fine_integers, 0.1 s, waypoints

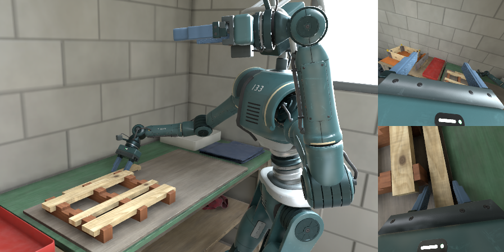R 610 -335 33, 42 49 -77, 76 -65 0, 56. L 372 440 637, 90 -43 -12, -44 -90 -5, 110. Base. Camera 434 1098 637, -9 -96 -26, -100 8 4
60951,-33473,3288,-24643,-11352,-8987,5564,37175,44005,63673,21030,-5316,18908,11000,0,0,0

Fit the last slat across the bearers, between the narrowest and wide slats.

60950,-33471,2988,-24661,-11348,-8990,2764,37134,43970,63578,21027,-5316,18910,11000,-13,62,-1
